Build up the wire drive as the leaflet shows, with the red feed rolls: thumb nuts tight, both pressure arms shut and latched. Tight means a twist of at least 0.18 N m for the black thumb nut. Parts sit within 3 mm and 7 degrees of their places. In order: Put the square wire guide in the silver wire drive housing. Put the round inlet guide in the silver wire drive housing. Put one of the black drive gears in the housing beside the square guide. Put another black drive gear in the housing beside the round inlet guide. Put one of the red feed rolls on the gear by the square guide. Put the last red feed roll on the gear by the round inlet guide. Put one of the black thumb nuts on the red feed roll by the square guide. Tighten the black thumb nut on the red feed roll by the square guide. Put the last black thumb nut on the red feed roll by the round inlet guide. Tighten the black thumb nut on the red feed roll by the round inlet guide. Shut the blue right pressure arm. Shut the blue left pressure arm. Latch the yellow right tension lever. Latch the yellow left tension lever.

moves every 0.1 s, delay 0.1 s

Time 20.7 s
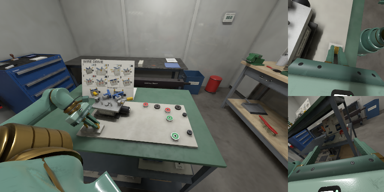C536 R586664233477507597594527521110e565606147 L442605330558582495491500400012e383574267 E540536

L503474514501501500500
L505471527500502500500
L507471539500503500500
L508472545500504500500
L508473548501504500500
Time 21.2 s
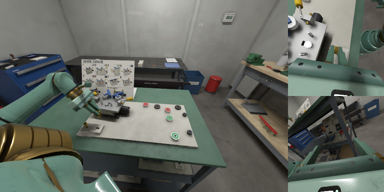C536 R586664233477507597594527521110e565606147 L444591345557582492487499401012e383566287 E540536

L508476549501504500500
L508486545501503500500
L507495540501503500500
L504504526
L501509513501501500500
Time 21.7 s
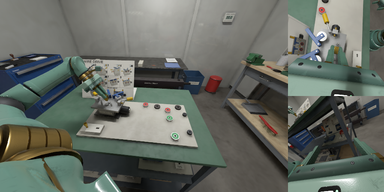C536 R586664233477507597594527521110e565606147 L447585367556582488480500402012e389554307 E540536

L499508504
hold
hold
hold
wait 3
L501504499499500500500
